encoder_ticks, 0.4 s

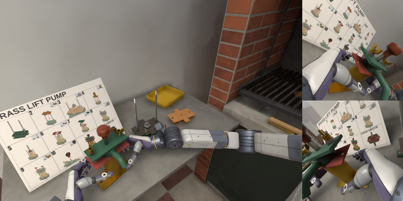R joints 46 20 -62 94 -138 26 -94, 572 139 59, -8 94 -34, 100 9 0, 96, tips 15 -11 123, 21 104 125, 4 105 126, -13 105 122, -28 100 105. L joints 4 34 4 107 93 -41 34, 558 221 95, 21 -97 -10, -98 -22 0, 96, tips 15 11 123, 21 -105 125, 4 -104 125, -12 -105 121, -27 -100 104. Torso joints 586. Base. Camera 156 277 592, 68 -48 -55, -59 -81 -3
2574,2274,1344,3115,476,2343,973,96,15,-11,123,21,104,125,4,105,126,-13,105,122,-28,100,105,2091,2429,2089,3267,3102,1582,2436,96,15,11,123,21,-105,125,4,-104,125,-12,-105,121,-27,-100,104,586,0,0,2048

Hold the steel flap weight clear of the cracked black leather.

2656,2374,1325,3171,581,2390,953,96,15,-12,123,21,105,125,4,104,126,-12,105,122,-28,103,103,2113,2538,2146,3245,3173,1475,2425,96,15,11,124,21,-105,125,4,-104,125,-12,-105,121,-28,-102,104,586,0,0,2048
